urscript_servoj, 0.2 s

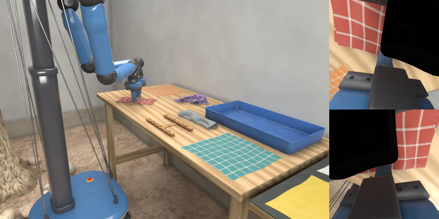R joints -41 8 89 0 -92 -7, 399 62 23, 6 5 -100, 75 -66 1, 3. L joints -9 7 89 3 -99 -122, 470 140 22, -4 -5 -100, -75 67 -1, 2. Torso joints 735. Base. Camera -261 -1316 478, 52 79 -32, 84 -54 1
servoj([-0.7169, 0.1380, 1.5504, -0.0005, -1.6135, -0.1284]) # right
rq_move(247) # right
servoj([-0.1597, 0.1306, 1.5590, 0.0571, -1.7192, -2.1324]) # left
rq_move(249) # left
set_torso([0.735])
set_base([0.000, 0.000, 0.0000])

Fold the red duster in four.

servoj([-0.7211, 0.1408, 1.5706, -0.0090, -1.6391, -0.1254]) # right
rq_move(239) # right
servoj([-0.1540, 0.1269, 1.5866, 0.0644, -1.7378, -2.1360]) # left
rq_move(255) # left
set_base([0.000, 0.000, 0.0003])
